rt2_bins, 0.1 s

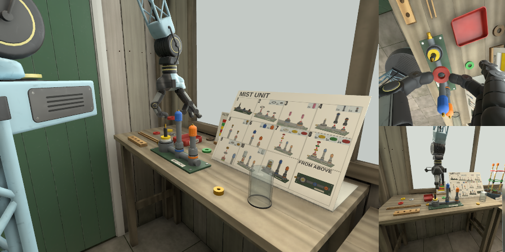R 562 -155 161, 1 -3 -100, 56 -83 3, 32, tips 0 -30 159, 30 95 177, 0 25 161, -30 108 170. Camera -216 -461 312, 93 28 -23, 28 -96 -1

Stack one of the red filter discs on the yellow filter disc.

0 129 136 128 128 128 130 226 128 128 128 128 128 128 128 128 128 128 128 128
